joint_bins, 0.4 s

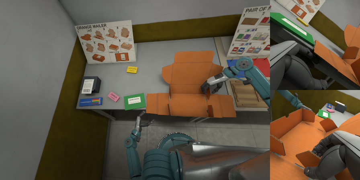R joints 52 20 -40 79 83 -95 -41, 443 -87 885, -37 1 -93, 3 100 0, 30, tips 15 25 124, 21 69 126, 5 70 126. L joints -32 12 20 97 128 -48 -34, 299 276 795, 43 -88 -18, -90 -44 0, 44, tips 15 -17 125, 21 -76 125, 4 -76 125. Torso joints 305. Base. Camera 149 251 1648, 37 16 -91, 5 -99 -15

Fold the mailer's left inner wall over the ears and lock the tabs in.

117 131 127 135 126 134 126 79 128 128 128 128 128 128 128 128 128 128 128 128 128 128 128 128 117 128 128 128 128 128 128 128 128 128 128 128 128 128
